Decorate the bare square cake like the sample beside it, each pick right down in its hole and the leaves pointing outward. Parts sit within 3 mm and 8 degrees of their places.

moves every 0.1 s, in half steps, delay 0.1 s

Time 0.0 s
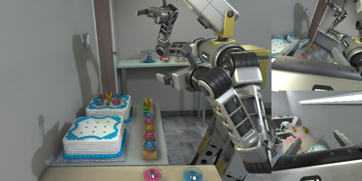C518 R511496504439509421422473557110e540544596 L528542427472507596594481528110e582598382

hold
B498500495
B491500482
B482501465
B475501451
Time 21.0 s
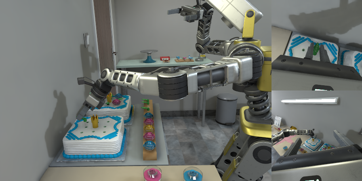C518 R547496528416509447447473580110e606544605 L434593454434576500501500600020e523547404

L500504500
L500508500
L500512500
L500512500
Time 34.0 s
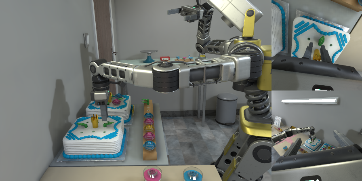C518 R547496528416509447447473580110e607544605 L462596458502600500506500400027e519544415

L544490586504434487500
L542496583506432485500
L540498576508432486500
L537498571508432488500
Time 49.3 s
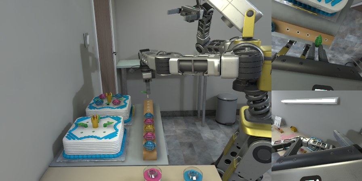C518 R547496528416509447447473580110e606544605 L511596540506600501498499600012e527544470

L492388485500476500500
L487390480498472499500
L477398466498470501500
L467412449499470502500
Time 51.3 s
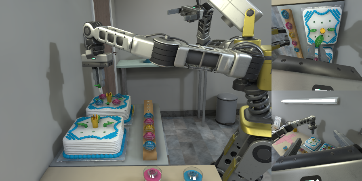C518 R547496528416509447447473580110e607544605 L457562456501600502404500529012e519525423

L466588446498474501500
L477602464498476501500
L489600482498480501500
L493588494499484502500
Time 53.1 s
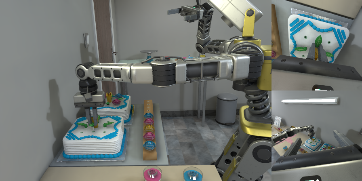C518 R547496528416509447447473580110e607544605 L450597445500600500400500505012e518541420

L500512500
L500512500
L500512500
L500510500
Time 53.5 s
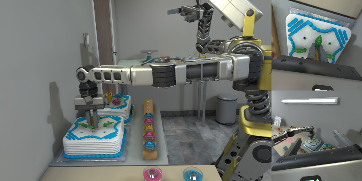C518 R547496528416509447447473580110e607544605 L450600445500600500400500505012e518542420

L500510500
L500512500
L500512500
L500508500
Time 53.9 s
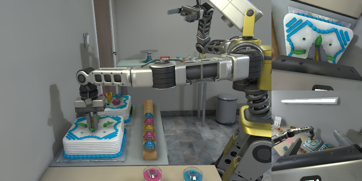C518 R547496528416509447447473580110e607544605 L450603445500600500400500505012e518544421

hold
hold
L500500500500502500540
hold
hold
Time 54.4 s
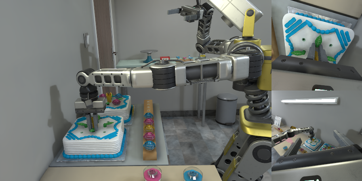C518 R547496528416509447447473580110e607544605 L450603445500600500400500505014e518544421

hold
hold
L500490500
L500476500
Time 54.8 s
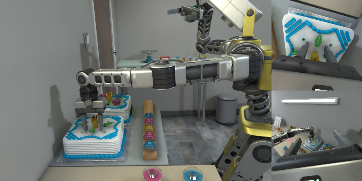C518 R547496528416509447447473580110e607544605 L450603445500600500400500505052e518544421

L502454501498504501500
L507436504494512500500
L525436514489524503500
L550448529482536503500
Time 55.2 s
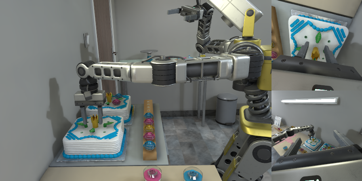C518 R547496528416509447447473580110e607544605 L451594445500600498400500510052e518540420

L570466539478544504500
L582484547477552508500
L590496549476556512500
L589500551475558515500e507484483
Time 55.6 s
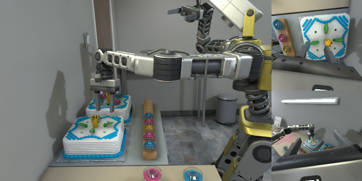C518 R547496528416509447447473580110e607544605 L465586453492598483409499541052e520535411

L587502551476560518500
L587502551478562519500
L589502551482560520500
L591502554485558523500
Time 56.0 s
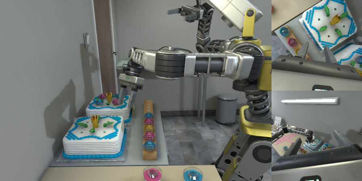C518 R547496528416509447447473580110e607544605 L484586464468591475437499577052e521532409

L583518550489556524500
L570546539491552522500
L548566527492542519500e490522520
L525570516496532513500
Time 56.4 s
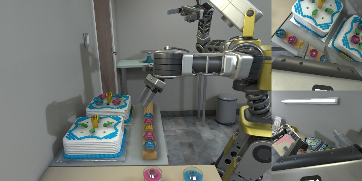C518 R547496528416509447447473580110e607544605 L502591474443581485475500597052e520533412

L510560507500520508500
L504544501
L500526500500502500500
L498512499
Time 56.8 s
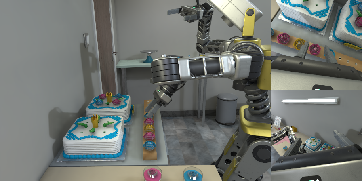C518 R547496528416509447447473580110e607544605 L506603476436576494490500600052e519539415

L498504499
hold
hold
L500512500
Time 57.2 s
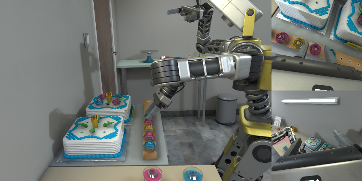C518 R547496528416509447447473580110e607544605 L506605476436577494491500600052e519540415

L501524498
L501528498
L500526500
L500522500
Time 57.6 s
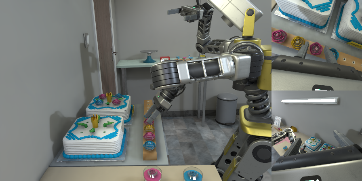C518 R547496528416509447447473580110e607544605 L506610476436577494491500600052e519543415

L500518500
L500510500
hold
L500500500
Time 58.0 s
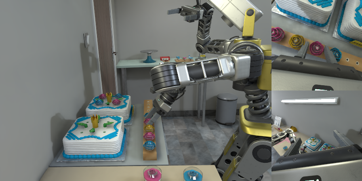C518 R547496528416509447447473580110e607544605 L506613476436577494491500600052e519545416

hold
L500500500500500500497
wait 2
L500500500500500500497
hold
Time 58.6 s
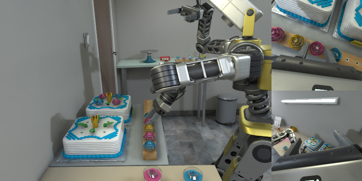C518 R547496528416509447447473580110e607544605 L506613476436577494491500600046e519545416

L500500500500500500497
hold
L500500500500500500497
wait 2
L500498500
L500488500e499486504
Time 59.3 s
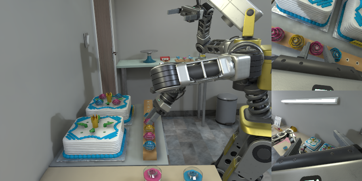C518 R547496528416509447447473580110e607544605 L506613476436577494491500600043e519545416

L500474500
L500462500
L499450498500496500500
L488432490500490500500
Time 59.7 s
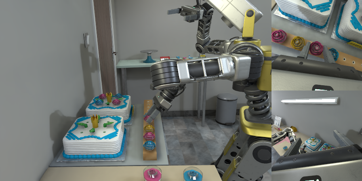C518 R547496528416509447447473580110e606544605 L506607476436577494490500600043e519540415

L475420480500482500500
L452428463500474500500
L434444447500470500500e516468461
L422464438500466500500
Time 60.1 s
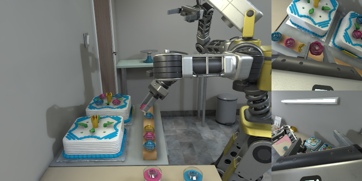C518 R547496528416509447447473580110e606544605 L500592471437577486478500598043e521534410

L417480434500464500500
L415494433500466500500
L416500431500466500500
L418504432499468502500
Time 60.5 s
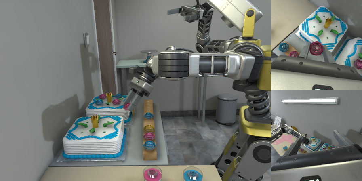C518 R547496528416509447447473580110e607544605 L482587457443577471454500589043e523532403

L419506436499472502500
L429512444499478502500e496504507
L444518456500484500500e495504509
L467524476e496510507
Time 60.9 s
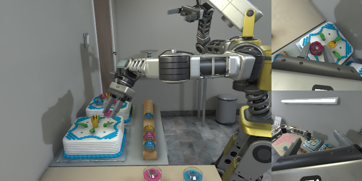C518 R547496528416509447447473580110e607544605 L464589443451577459435500576043e523534403

L490526493e496512505
L498518499e500504500
L500510500499500502500
hold
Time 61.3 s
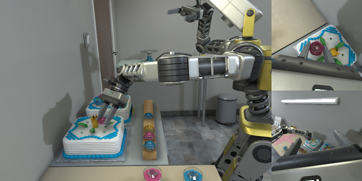C518 R547496528416509447447473580110e607544605 L460593440453577457433500574043e523535404

hold
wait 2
L499502502
L499506502
L500510500
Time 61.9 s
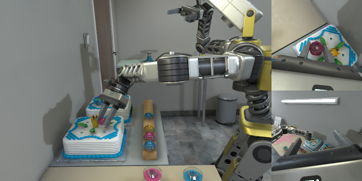C518 R547496528416509447447473580110e606544605 L460594440452577457433500574043e523536404

L500510500
L500510500
L500512500
L500512500
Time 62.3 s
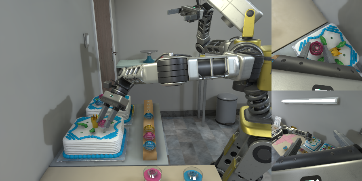C518 R547496528416509447447473580110e606544605 L460596440452577457433500574043e523536404

L500510500
L500510500
L500512500
L500512500
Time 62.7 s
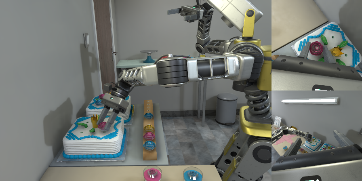C518 R547496528416509447447473580110e606544605 L460599440452577457433500574043e522538404

L500510500
L500508500
L500506500
hold
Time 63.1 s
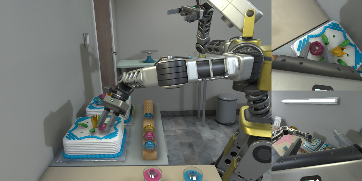C518 R547496528416509447447473580110e606544605 L460601440452577457433500574043e522539405

hold
L500502500501502498509
hold
L501500498500500500500
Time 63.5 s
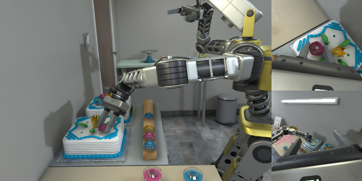C518 R547496528416509447447473580110e606544605 L460601440452577457433500574052e522539405

hold
L500490500
L498468499
L514454502500504500500
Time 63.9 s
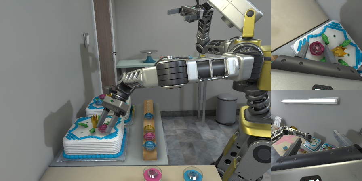C518 R547496528416509447447473580110e606544605 L460600440452577457433500574052e523538404

L549456504502514499500
L580470505504526495500
L590484506504532493500
L590496506504534493500
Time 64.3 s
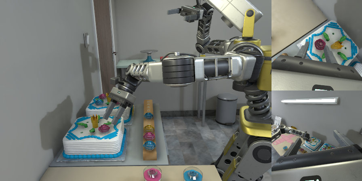C518 R547496528416509447447473580110e606544605 L470592441449578464442500581052e527535396

L588502505503536490500e541496445
L588508507503536490500
L590518508503536490500
L582532505502534492500
